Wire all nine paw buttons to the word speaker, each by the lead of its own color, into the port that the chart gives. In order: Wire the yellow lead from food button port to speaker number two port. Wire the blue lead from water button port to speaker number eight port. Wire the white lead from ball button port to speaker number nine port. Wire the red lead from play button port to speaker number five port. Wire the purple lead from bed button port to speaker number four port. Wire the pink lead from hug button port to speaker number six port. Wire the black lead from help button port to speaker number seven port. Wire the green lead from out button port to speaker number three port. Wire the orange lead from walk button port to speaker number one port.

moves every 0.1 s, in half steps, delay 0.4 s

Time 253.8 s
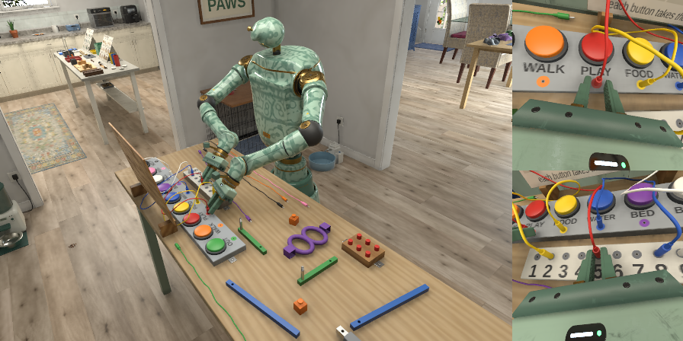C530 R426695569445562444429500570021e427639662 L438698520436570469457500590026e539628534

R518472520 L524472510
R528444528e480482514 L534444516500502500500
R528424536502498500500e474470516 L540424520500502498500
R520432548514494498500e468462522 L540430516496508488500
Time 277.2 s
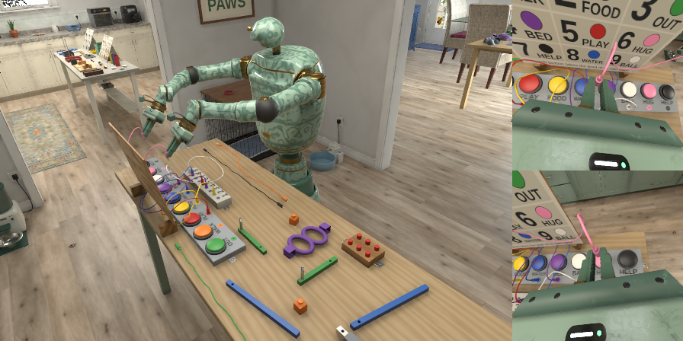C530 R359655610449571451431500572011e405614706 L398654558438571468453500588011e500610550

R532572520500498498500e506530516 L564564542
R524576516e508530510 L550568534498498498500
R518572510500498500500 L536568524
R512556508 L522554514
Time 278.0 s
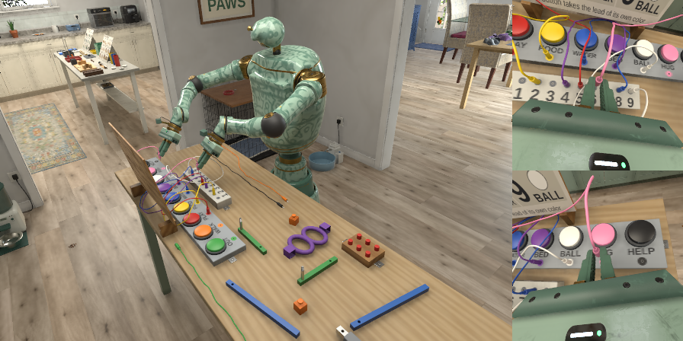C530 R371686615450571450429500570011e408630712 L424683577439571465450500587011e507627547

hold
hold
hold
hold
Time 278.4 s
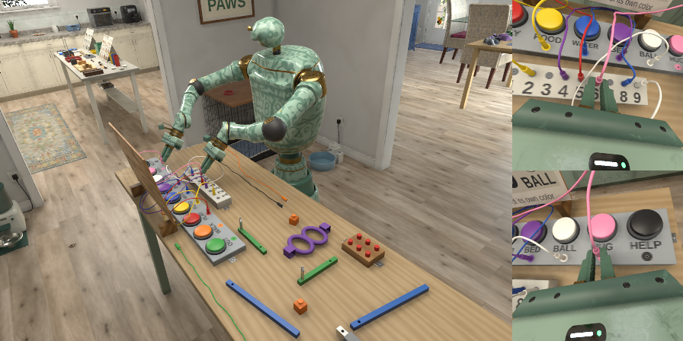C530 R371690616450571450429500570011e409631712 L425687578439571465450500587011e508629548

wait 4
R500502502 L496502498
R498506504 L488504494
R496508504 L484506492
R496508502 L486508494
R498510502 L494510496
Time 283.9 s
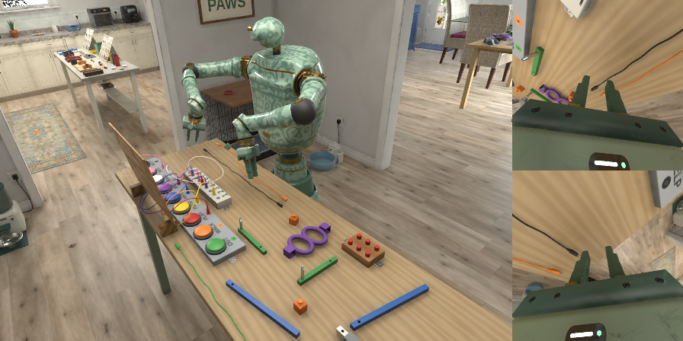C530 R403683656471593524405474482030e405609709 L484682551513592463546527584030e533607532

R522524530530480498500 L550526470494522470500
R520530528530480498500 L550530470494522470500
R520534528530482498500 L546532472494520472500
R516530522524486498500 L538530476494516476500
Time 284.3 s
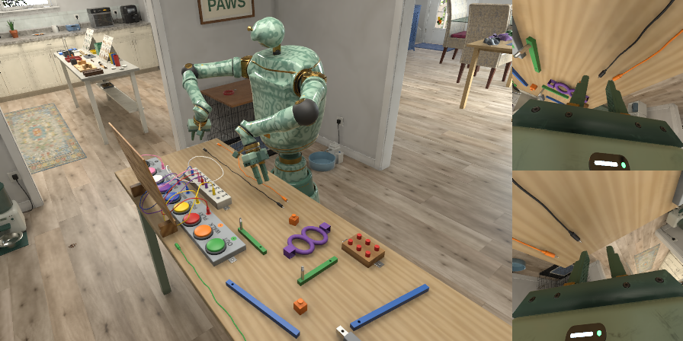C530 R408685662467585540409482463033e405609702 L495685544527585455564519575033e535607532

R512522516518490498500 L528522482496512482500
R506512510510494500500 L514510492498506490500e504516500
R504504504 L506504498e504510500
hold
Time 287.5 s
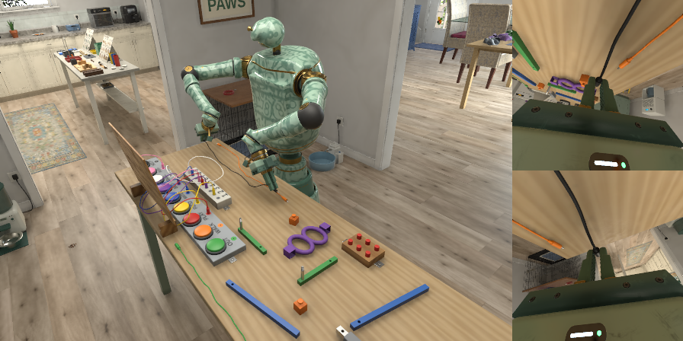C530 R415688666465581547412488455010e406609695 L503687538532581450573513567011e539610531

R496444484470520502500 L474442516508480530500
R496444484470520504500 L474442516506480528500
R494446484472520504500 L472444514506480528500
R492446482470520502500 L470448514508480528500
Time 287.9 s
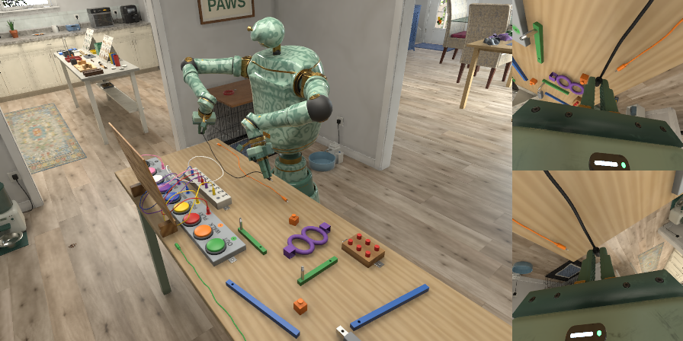C530 R414676662469589534407478472010e405601704 L497675541520589459557523579011e546603530

R486448482470520502500 L468452514508480528500
R482450482470520504500 L464454514506480528500
R476454482470520504500 L458456514506482528500
R470458482470520502500 L454460514506482528500
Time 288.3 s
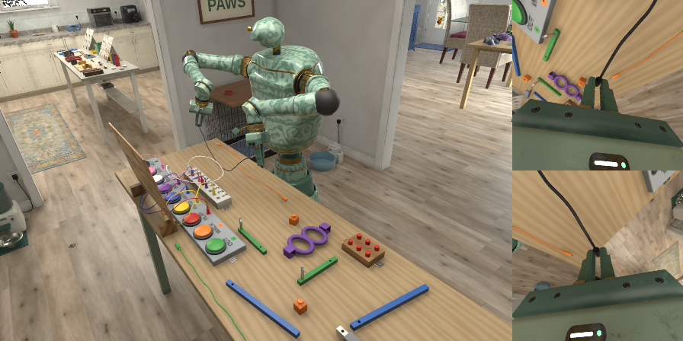C530 R413663659471594517404472492010e406595714 L491662545505594466538529588011e552598531

R462462480468520502500 L448464514506482528500
R456468480468520504500 L442468516506482526500
R448474482470520504500 L436474516506482526500
R438480480468520504500 L428480516506482528500
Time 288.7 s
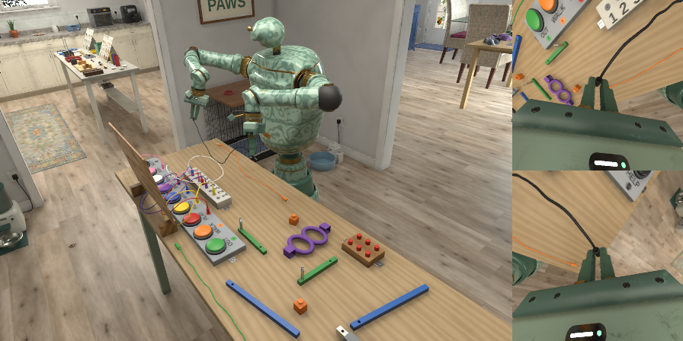C530 R407652654470595498406470517010e408592725 L482651548487595471516530594011e553594531

R428488480468520504500 L420490514506484526500
R422496482470518504500 L410496516506484526500
R424502484474516504500 L400502518506482528500
R428504486476514504500 L392504518506482528500
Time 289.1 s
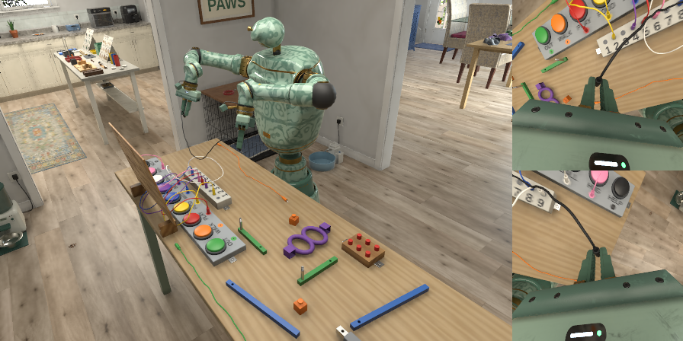C530 R398646650466593483410474535011e410594731 L470646551474593473499528596011e549593532

R432504486478514504500 L390506518506484528500
R434504486478514504500 L390506518504484528500
R432504486478514504500 L390506518504482528500
R430504486478514502500 L390506518504482528500
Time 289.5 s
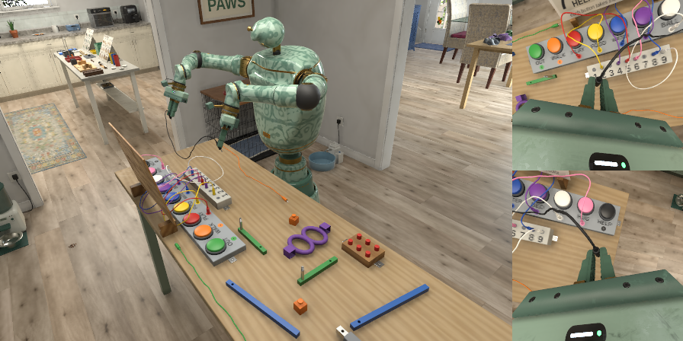C530 R379645646460586467417482553011e410600736 L446645555459587474479519596011e531594534

R426508482476514502500 L392508516504484528500
R420512474476516504500 L394510516504486526500
R424522460480514504500 L396520512504488520500
R438534446484510504500 L402534508502492514500
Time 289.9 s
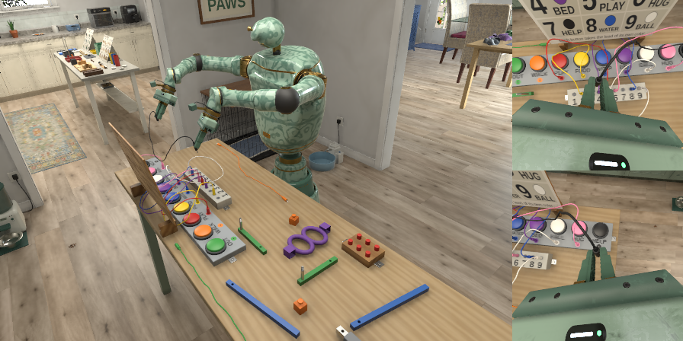C530 R364646643455579459424490564011e410604735 L422646560446579471464510593011e514599540

R462554438490504502500 L422550512500496510500
R488568444 L452558520e458534542
R512566472 L506556534498498502500
R528556502500498502500 L554550550
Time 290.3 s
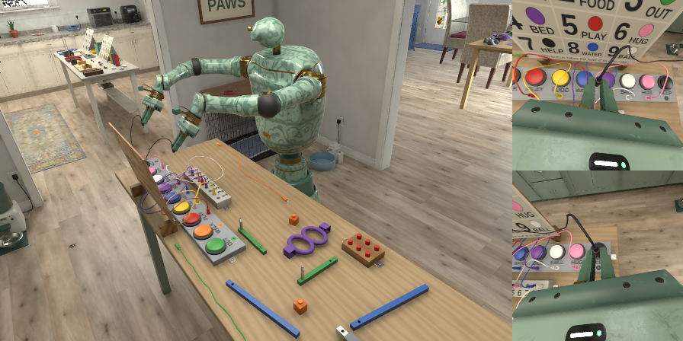C530 R347651635449572452431499572011e407609726 L399651562439572468454500589011e499607551

R534546516 L580548556500496500500
R532542518500496500500e504510520 L582548556
R532550518 L576552552500496498500
R532562522 L568554546e508524496
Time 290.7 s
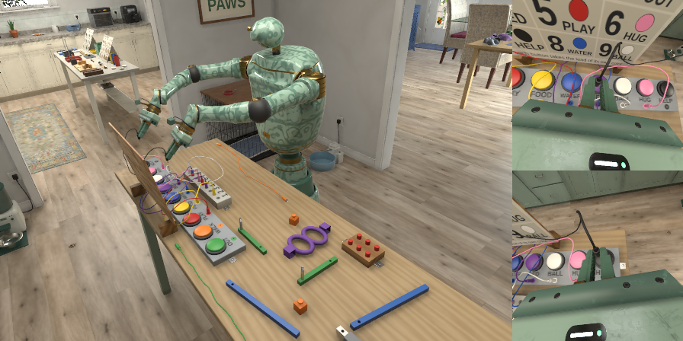C530 R347663628449571451431500573011e406614719 L396662568437571467453500588011e494611556

R528570518500498500500 L554560536498498498500
R520570514 L538564524
R512558508 L522552514500498500500
R508538504 L512536508
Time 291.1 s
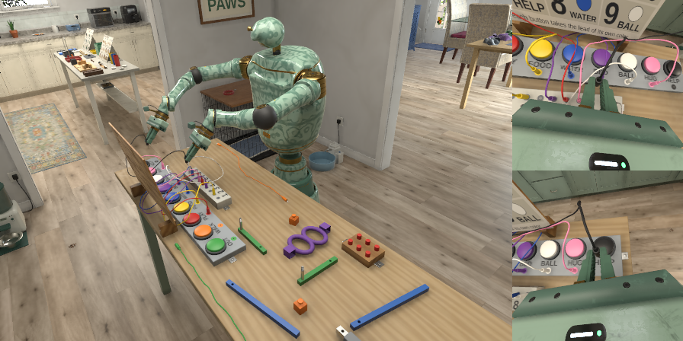C530 R353674632449570450430500571011e407618724 L412672580438571466451499587011e499617552

R504520502 L508522504
R502510502 L506510504
L502504502
hold
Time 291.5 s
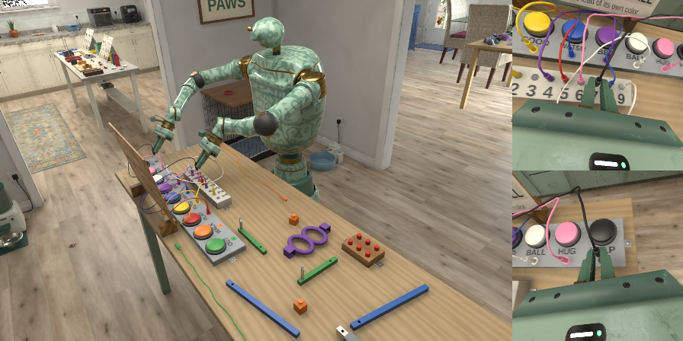C530 R357689635450570450429500571011e409626726 L419685584439571464449499586011e500626553

hold
hold
hold
hold
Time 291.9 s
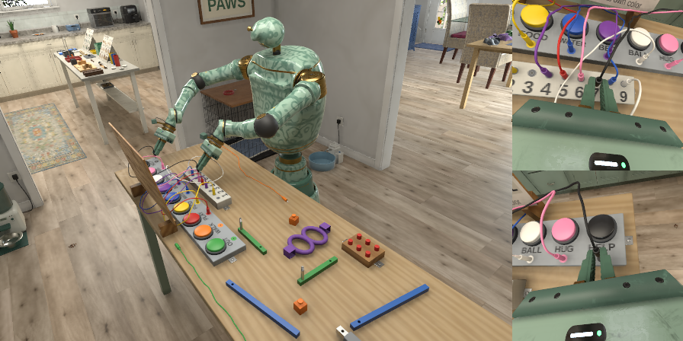C530 R357690635450570450429500571011e409627726 L420687585439571464449499586011e500627553

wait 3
R500504500 L496502496
R500508502 L488506492
R500508502 L486508492
R498508504 L488506494
R500510502 L492510496e496498504
R500512500 L498512498
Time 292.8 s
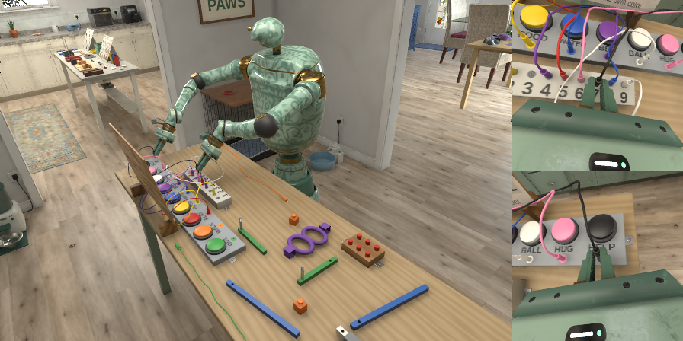C530 R357691635450571450429500571011e409627726 L419687584439571464449500586011e500627553

R502514500 L500512500
R502514500 L502514502
R500514502 L502516502
R500518500 L502518500
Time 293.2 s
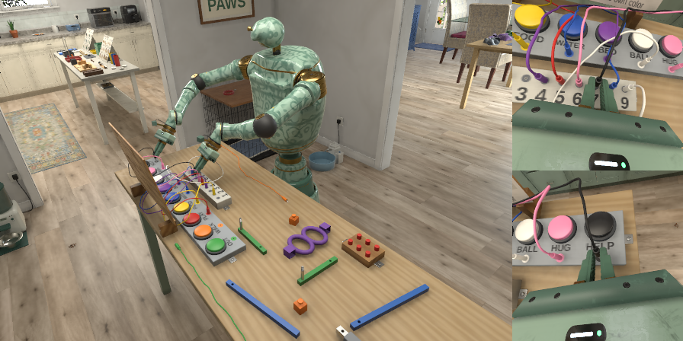C530 R357694635450571450429500571011e410628725 L416690583439571464449500586011e499627555

R500522500 L502520500
R502522500 L502522500
R500522500
hold
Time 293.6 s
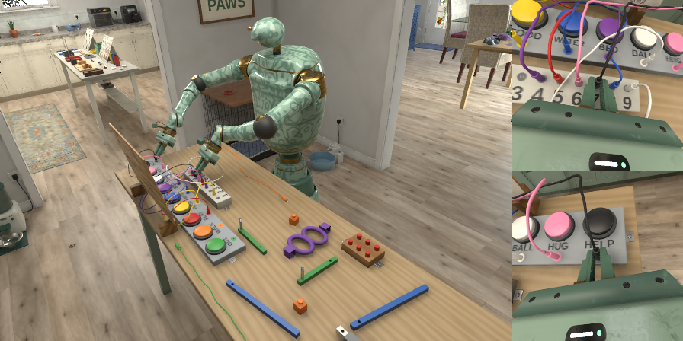C530 R357697636449570450429500571011e410630724 L416693583438570464450500586011e499630555

L502512500
hold
R500512500 L502510500
R502506500 L502504500
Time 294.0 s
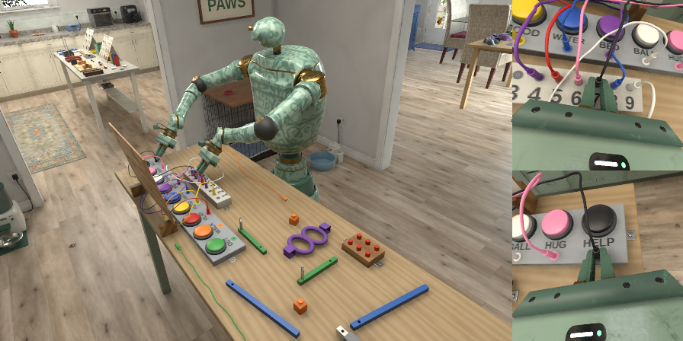C530 R357698636449569449429500571011e410631724 L416694583437569464450499586011e499631556

R502500500502498498515 L502500500502500496515
R502500500502498498510 L502498500502500496510
hold
L502498502500500500500
R502496502 L504496502
R508486510 L512488508
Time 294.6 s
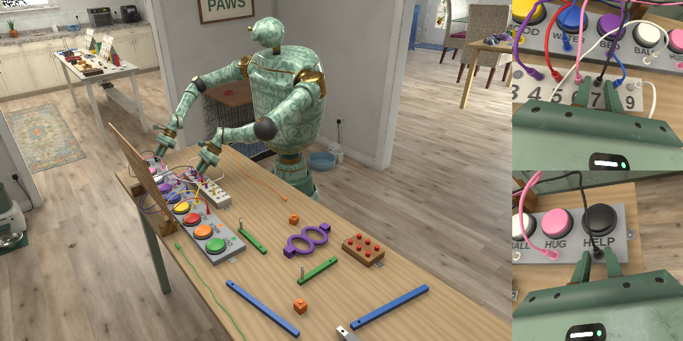C530 R357698635450570449429500570024e410631725 L416695583438570464450500586022e499631556

R518472518 L522472512e502484490
R526446526e502468540 L532444518e504468484
R530424532502500500500 L540422518498502496500e508458478
R534420532512494498500 L546420508498508488500e514446474
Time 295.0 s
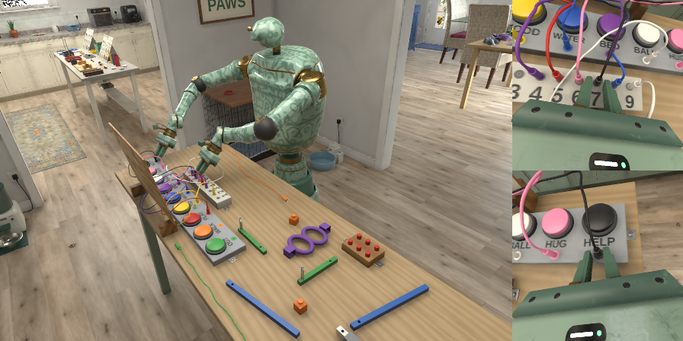C530 R357698636450571450429500570021e410631725 L417694583439571465450500586021e500630555

R534430528522486498503 L550432492496514478500
R530448520528482498500 L546450480494518472500
R526464516530480496500 L540466474494520468503
R522472514532480496500 L536474472494520468500
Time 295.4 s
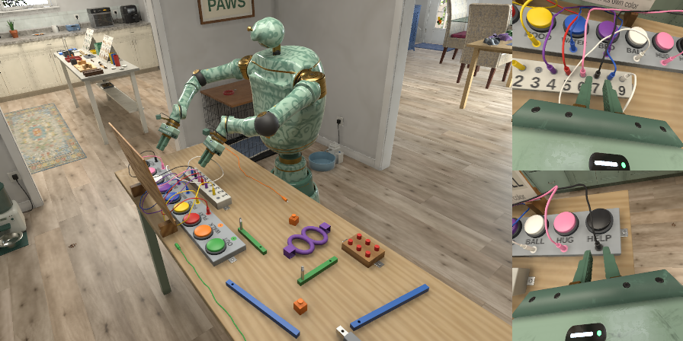C530 R363685642450571451428498570021e411624733 L425681587439572465451501587021e501624552

R522474514532480496500 L538476472494520468500
R520474514532480496500 L538478470494520468500
R520474514532478498500 L538478470494522470500
R520474514532480498500 L538476470494522470500
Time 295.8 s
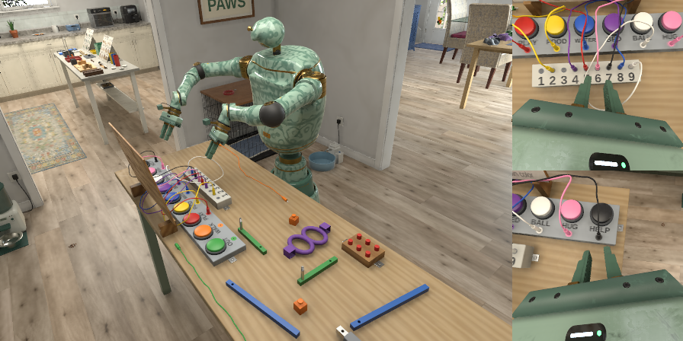C530 R369674646458581460420487558024e411615737 L434671583451581470465514593024e506613546

R520474516532480496503 L538476470494520468503
R520474514532480496500 L538476470492520468500
R518474514532480498500 L538476470492520468500
R518472516532480498500 L538476468494520468500
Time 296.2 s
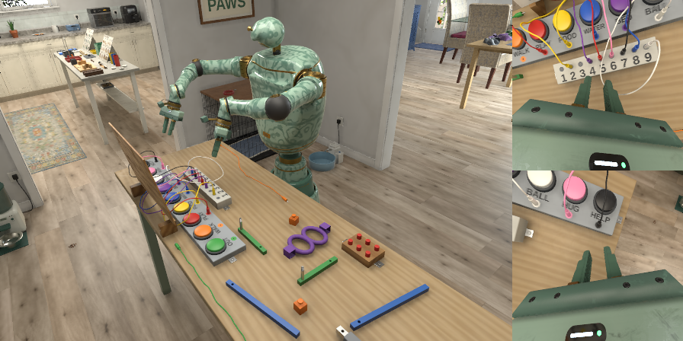C530 R374668650465591476411476539024e409609733 L443666576467590472488525596024e513603541

R520472516532480498500 L538474468494520468500
R520472514532480498500 L538474468494520470500
R518472516532480496500 L538474468494522470500
R518472516532482496500 L538474468494522468500
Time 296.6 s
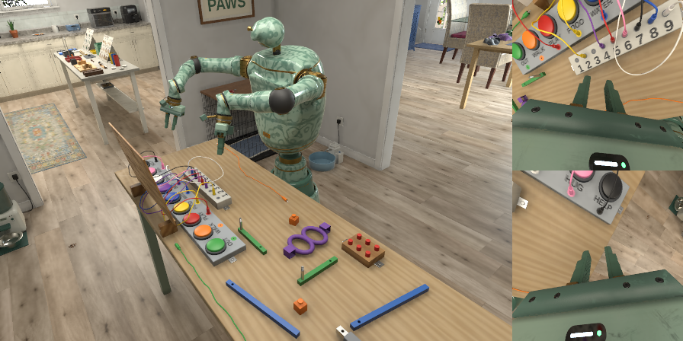C530 R378663653469595491407471521027e408605729 L450661570482594471506530595027e515598540

R518472516532482498503 L538474468492520468503
R518470516532480498500 L536472468492520468500
R518470516532480498500 L536472468494520470500
R518470514532480498500 L536472468494520470500
